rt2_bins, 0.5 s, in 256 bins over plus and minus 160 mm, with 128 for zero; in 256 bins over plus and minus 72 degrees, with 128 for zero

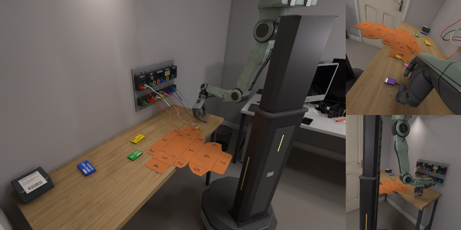R 390 195 26, -22 -10 -97, -42 91 0, 16, tips 22 32 129, 23 81 131, 8 52 89, -14 49 79. Base. Camera -739 787 689, 85 -26 -45, -30 -96 0

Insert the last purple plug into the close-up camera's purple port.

0 110 115 109 127 128 146 220 128 128 128 128 128 128 128 128 128 128 128 128 128 128 128
